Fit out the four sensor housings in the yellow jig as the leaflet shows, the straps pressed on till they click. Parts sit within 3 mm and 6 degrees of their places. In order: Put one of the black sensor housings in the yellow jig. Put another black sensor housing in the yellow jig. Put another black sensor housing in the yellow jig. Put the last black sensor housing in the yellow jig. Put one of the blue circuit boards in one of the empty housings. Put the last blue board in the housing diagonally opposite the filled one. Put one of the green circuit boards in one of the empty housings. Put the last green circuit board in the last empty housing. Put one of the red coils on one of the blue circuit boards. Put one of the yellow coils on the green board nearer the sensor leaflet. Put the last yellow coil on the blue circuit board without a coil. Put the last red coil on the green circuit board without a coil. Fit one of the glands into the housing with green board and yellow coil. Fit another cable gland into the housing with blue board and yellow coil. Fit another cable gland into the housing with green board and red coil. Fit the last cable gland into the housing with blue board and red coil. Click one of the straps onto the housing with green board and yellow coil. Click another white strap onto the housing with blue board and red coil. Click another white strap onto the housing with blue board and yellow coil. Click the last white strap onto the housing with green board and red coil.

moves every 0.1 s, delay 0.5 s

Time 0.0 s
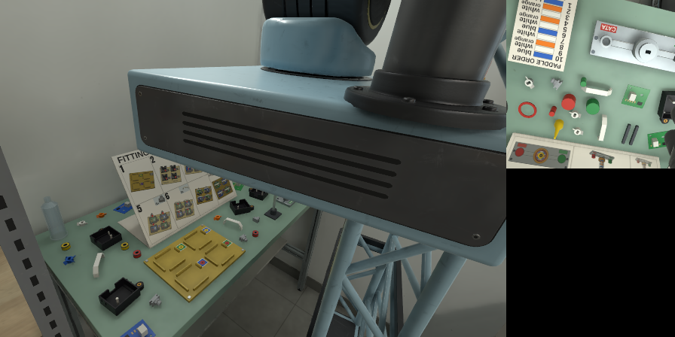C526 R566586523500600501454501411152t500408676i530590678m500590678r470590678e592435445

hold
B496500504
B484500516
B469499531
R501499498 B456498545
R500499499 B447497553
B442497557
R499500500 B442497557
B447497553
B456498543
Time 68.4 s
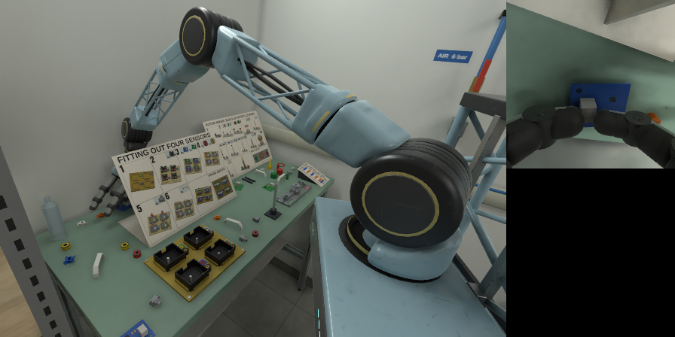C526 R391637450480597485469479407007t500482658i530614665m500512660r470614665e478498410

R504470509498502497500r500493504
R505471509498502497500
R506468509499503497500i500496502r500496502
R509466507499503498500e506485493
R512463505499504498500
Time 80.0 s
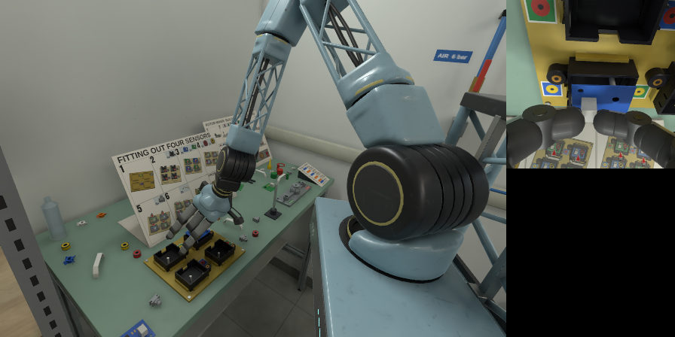C526 R470630409463591520443495418007t500483658i530595677m500512660r470594677e529459418

R498504501
R499504500t500504499m500492496
R500506500
R500509500e498510508
hold
hold
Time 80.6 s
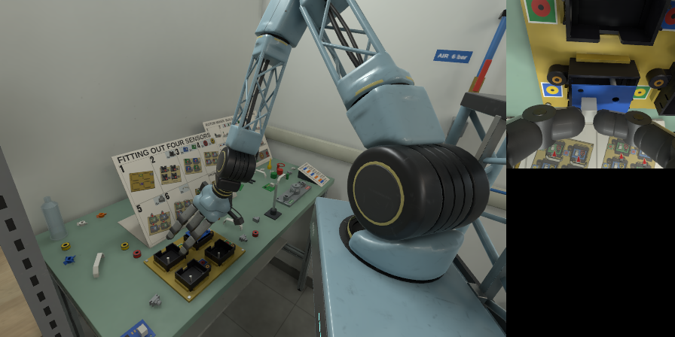C526 R470631409463591520443495418007t500483658i530595677m500512660r470594677e530460418

hold
R499504499
hold
R499499499
R499494499
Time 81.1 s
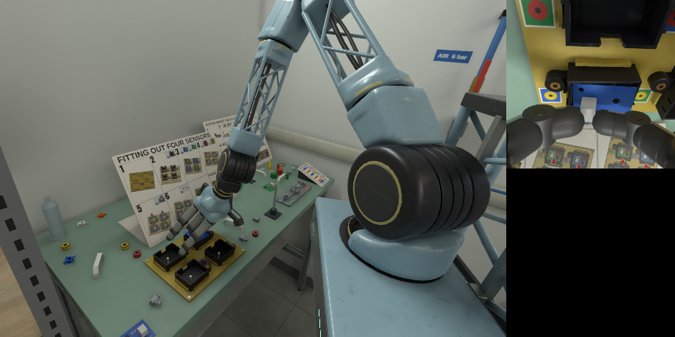C526 R470633410462591517443492418006t500482659i530600674m500512660r470594677e532463422

R499495499
hold
hold
hold
R499487498501501499500
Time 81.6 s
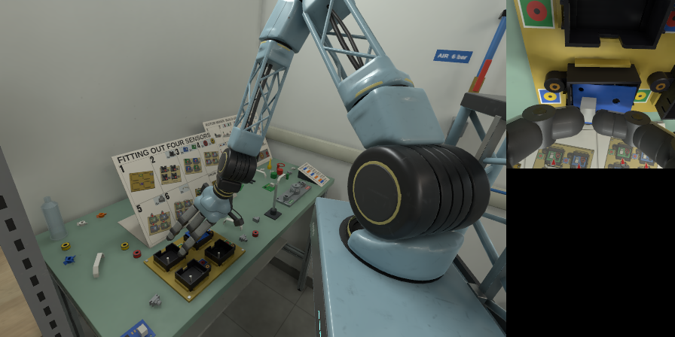C526 R470633410462591517443491418006t500482659i530599674m500511660r470594677e532462421

R496475494500503499500
R490475483500507498500e490474467
R484483473499511497500t500505497e481483471
R478490468498513497500e473491475
R477495465498514497500e469497478
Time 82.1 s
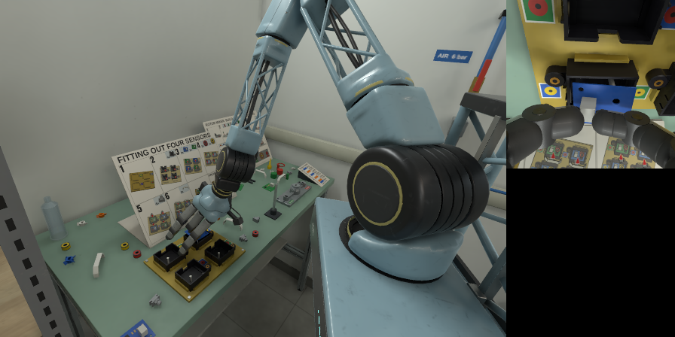C526 R470631409463591519443494418006t500482659i530596676m500511660r470594677e530460419

R477499463498515496500e464501476
R475501461497516496500e461502472
R473500459497517497500e462502470
R473499458497517497500e465504473
R473500458497517497500e468508478
